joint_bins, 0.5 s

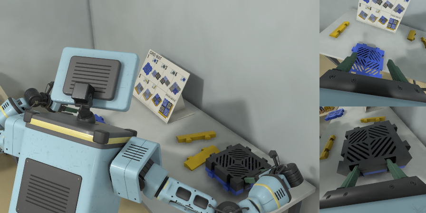R joints 37 66 18 68 -67 95 -80, 458 -579 886, 41 70 -59, 87 -50 1, 78. L joints 12 68 36 134 -102 60 8, 467 368 987, 74 -35 -57, -43 -90 0, 88. Torso joints 354. Base. Camera -827 -803 1978, 76 39 -51, 44 -90 -3

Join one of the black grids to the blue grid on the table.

131 134 129 131 132 131 135 138 128 128 128 128 128 128 128 204 128 128 128 128
